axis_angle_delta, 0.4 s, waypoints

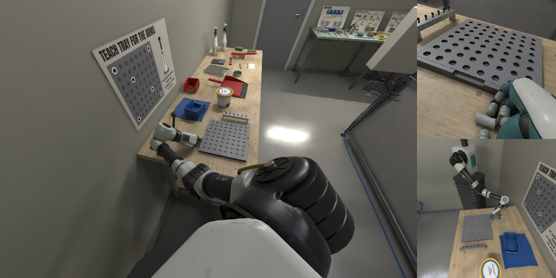R 495 -345 896, 27 -38 -89, -82 -58 0, 11, tips 17 28 106, 18 65 107, 6 43 74, -10 40 66, -22 39 59. Base. Head -43 50. Camera 49 -55 1542, 47 -43 -77, -68 -74 0

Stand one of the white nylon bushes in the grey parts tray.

position: 0.0 0.0 -0.1; rotation: 0.15 -0.05 0.99 0.5; gripper: 0.4; thumb: 0.0 0.4 0.1; index: 0.0 -0.5 0.0; middle: 0.0 0.0 0.0; ring: 0.0 0.1 0.0; little: 0.0 0.0 0.0
base: 0.0 0.0 0.1
